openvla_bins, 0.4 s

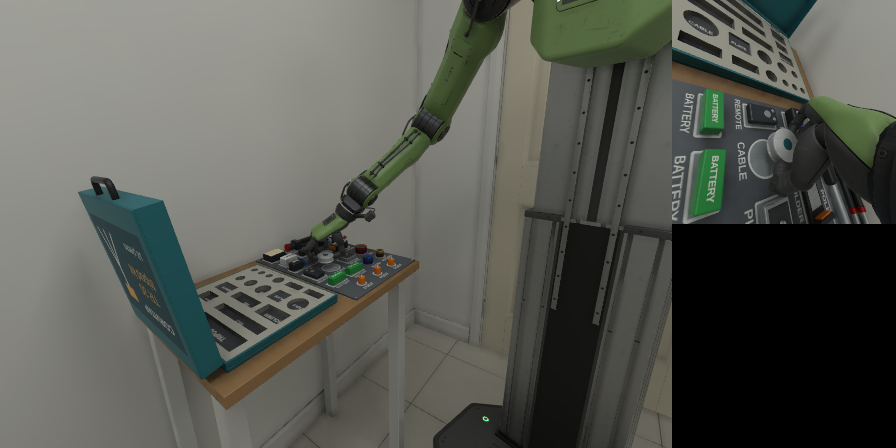R -31 103 872, -2 90 43, -98 8 -20, 24, tips 16 20 107, 17 73 108, 7 44 63, -10 43 56. Base. Camera 1159, -6 -96 -27

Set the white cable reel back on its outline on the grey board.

137 139 130 126 135 125 24 128 128 128 128 128 128 128 128 128 128 128 128 128 128 128
